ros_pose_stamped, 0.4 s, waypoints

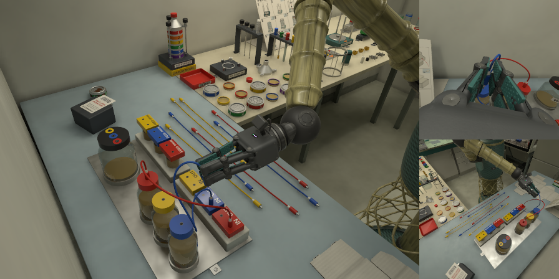R 871 159 281, 93 32 -19, 29 -94 -17, 11. Camera 929 621 737, -10 -77 -63, -99 12 1
pose: {position: {x: 0.8712, y: 0.1591, z: 0.2815}, orientation: {x: -0.769, y: -0.063, z: -0.616, w: 0.160}}
gripper: {position: 0.0110}

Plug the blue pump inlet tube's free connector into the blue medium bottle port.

pose: {position: {x: 0.9171, y: 0.1850, z: 0.2359}, orientation: {x: -0.695, y: -0.163, z: -0.680, w: 0.167}}
gripper: {position: 0.0003}
